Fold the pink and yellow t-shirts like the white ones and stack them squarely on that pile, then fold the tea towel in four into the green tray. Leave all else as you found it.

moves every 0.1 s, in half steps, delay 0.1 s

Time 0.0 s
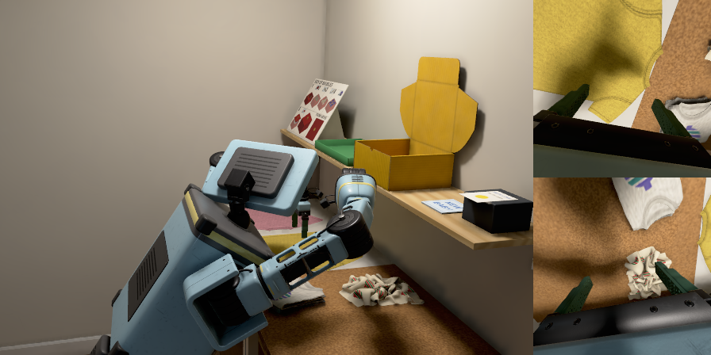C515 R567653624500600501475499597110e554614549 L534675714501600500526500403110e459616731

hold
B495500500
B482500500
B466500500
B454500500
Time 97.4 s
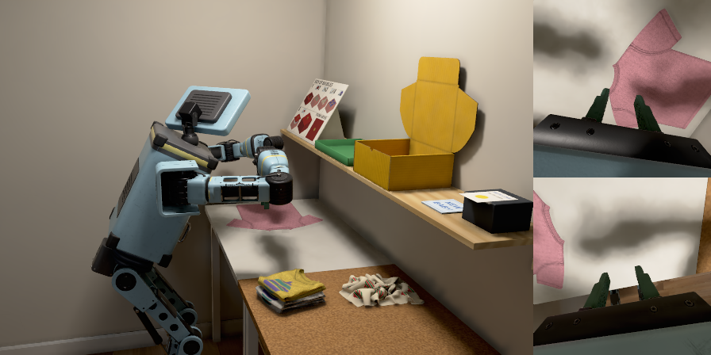C515 R500664753499600500525500403045e513623677 L509664812499600500475500597044e456631863

R500536500e508550506 L500536500e508556500
R500538500e506550506 L500538500e508556500
R500540500e506550506 L500540500e508556500
R500542500e506552504 L500542500e506558498
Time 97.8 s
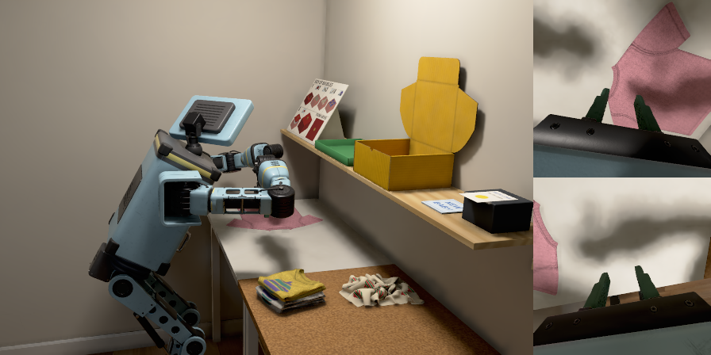C515 R500673753499600500525500403045e515635678 L509673812499600500475500597044e457644862

R500536500e506546504 L500536500e506550498
R500536500e506544504 L500536498e506548500
R500540500e506550506 L500540500e506554498
R500540500e506552506 L500540500e506554498
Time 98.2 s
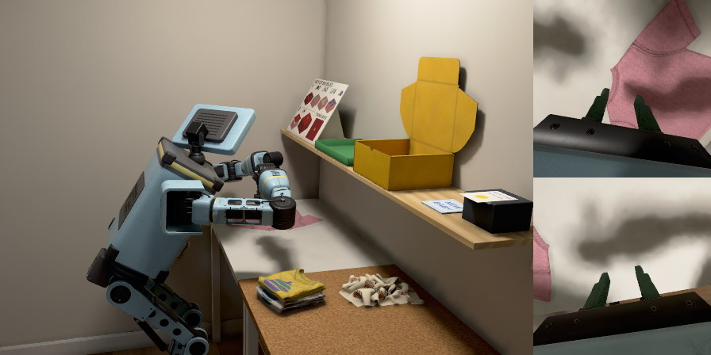C515 R500681753499600500525500403045e516645679 L508681811499600500475500597044e459656862

R500534500500500498500e506548506 L500534500500500498500e506544502
R500524500e506540508 L500524500e506534502
R500512500e502524508
hold
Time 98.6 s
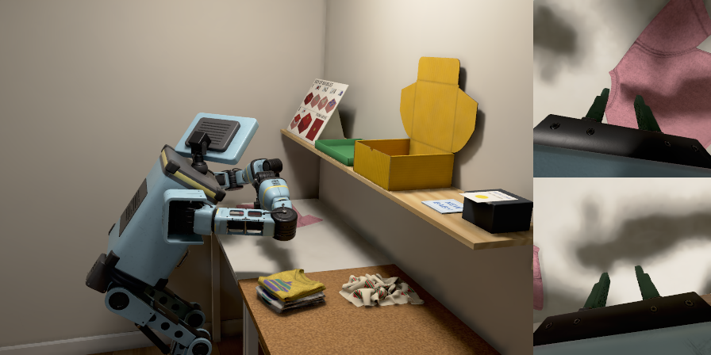C515 R500689753500600500525500403045e517656680 L508689812500600500475500597044e460666862

hold
hold
hold
hold
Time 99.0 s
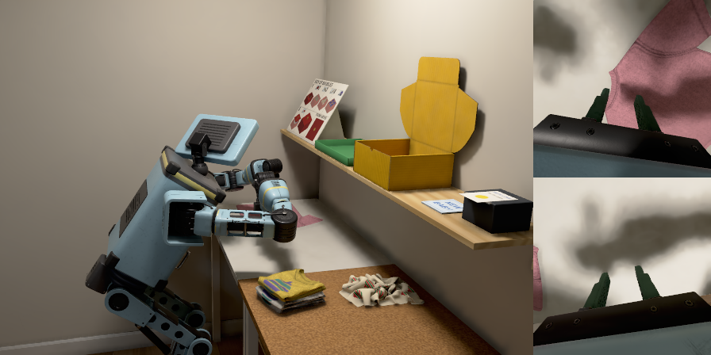C515 R500689753500600500525500403045e517657681 L508689811500600500475500597044e460666862

Le496482508
R500500500 Le492464514
Le490452516
Le488448516
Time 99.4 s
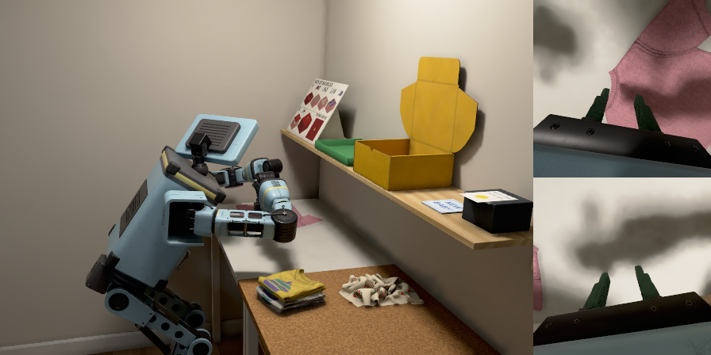C515 R500689753500600500525500403045e517657680 L509689811500600500475500597044e460662864

Le490448512
Le490448510
Le490450508
L500500500e490446504
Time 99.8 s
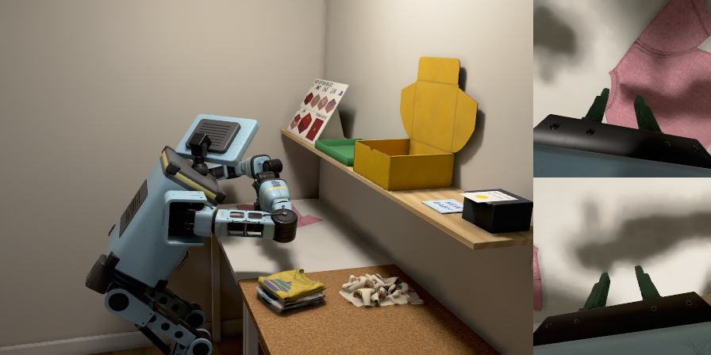C515 R500689753500600500525500403045e517657680 L509689811500600500475500597044e457651867

Le490446502
Re500498500 Le490448500
L498502500e492450496
Le494456494
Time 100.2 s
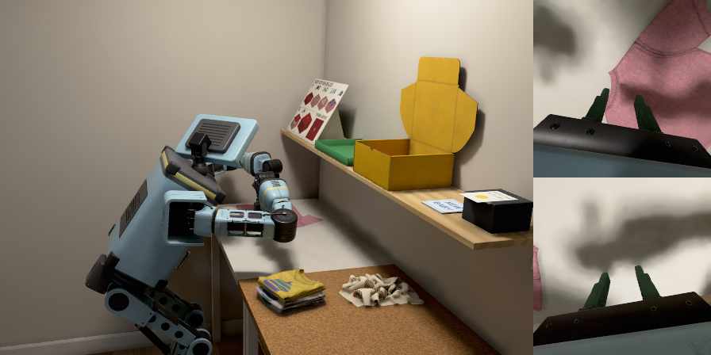C515 R500689753500600500525500403045e517657680 L509689811500600500475500597044e455639867

L500500500
hold
hold
hold
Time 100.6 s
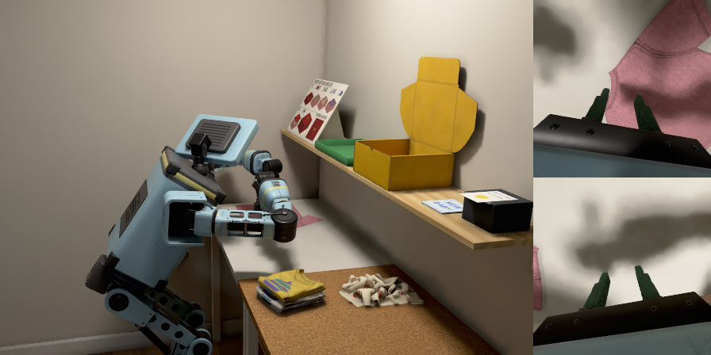C515 R500689753500600500525500403045e517657680 L509689811500600500475500597044e454634866

hold
Re500486498
Re500458492
R500500500e500440486
Re498436486
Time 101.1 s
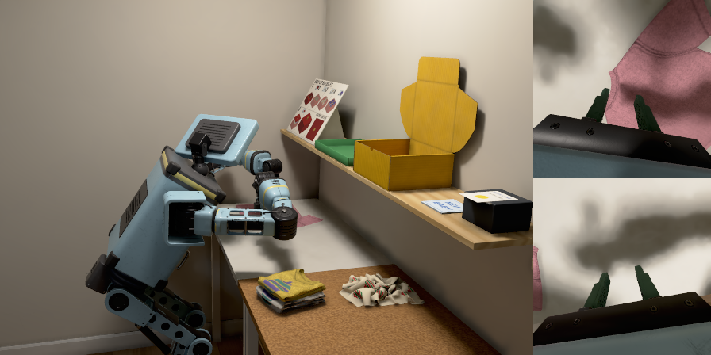C515 R500689753500600500525500403045e517652679 L509689811500600500475500597044e454634867

Re496438486
Re492436490 Le500494498
Re490438492
Re486434496
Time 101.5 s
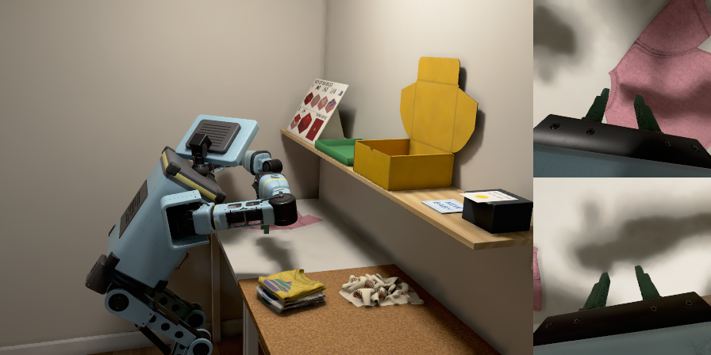C515 R500689753500600500525500403045e516639677 L509689812500600500475500597044e454634866

Re488452500
hold
hold
hold
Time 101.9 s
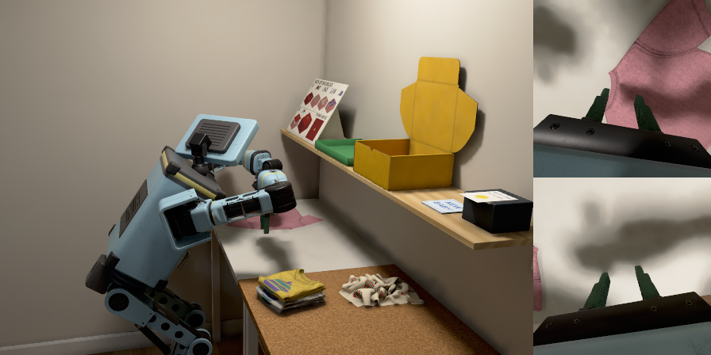C515 R500689753500600500525500403045e514629677 L509689811500600500475500597044e454633866

hold
Re506524502
Re510542502
Re512552500
Re510554502
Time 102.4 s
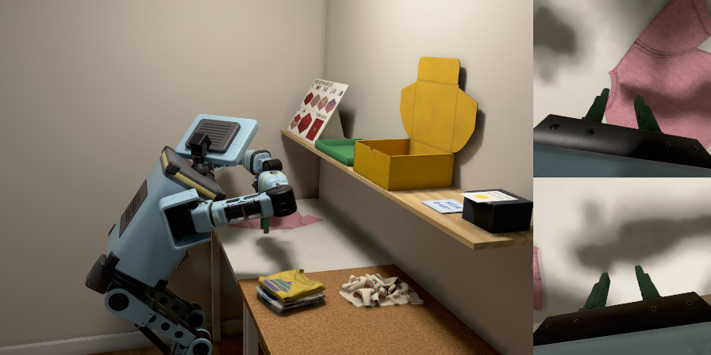C515 R500689753500600500525500403045e515634677 L509689811501600500475500597044e454633866

R500500502e506544510 L504498502
R498502512502500496500e504528512 L518500504500500502500
R496500526504500494500e500504524 L536502506502500504500
R496502534504500492500 L546506507502500504500
